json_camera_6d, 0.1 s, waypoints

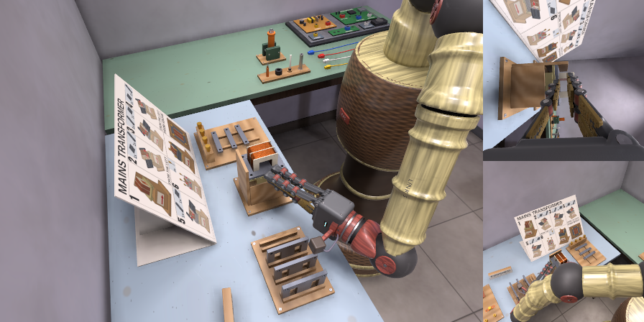R 79 41 701, -73 -48 49, -4 -68 -73, 15. Base. Camera 680, -6 -68 -73
{"arm": {"position": [0.079, 0.041, 0.701], "rotation": [-0.685, 0.553, -0.474, -0.040, -0.677, -0.734], "gripper": 0.015}, "base": [0.000, 0.000, 0.000]}

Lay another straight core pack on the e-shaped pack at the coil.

{"arm": {"position": [0.089, -0.003, 0.660], "rotation": [-0.835, 0.347, -0.427, -0.184, -0.908, -0.377], "gripper": 0.025}, "base": [0.000, 0.000, 0.000]}
